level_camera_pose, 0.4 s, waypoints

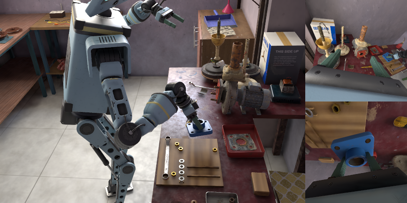R 165 887 1141, 50 86 -11, -7 17 98, 56. L 111 593 1706, 79 39 -48, -52 0 -85, 90. Base. Camera 1773, -3 55 83, 100 6 0
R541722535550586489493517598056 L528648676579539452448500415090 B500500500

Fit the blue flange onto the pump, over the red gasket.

R545715560570568478477550583046 L527648677579539452448500415090
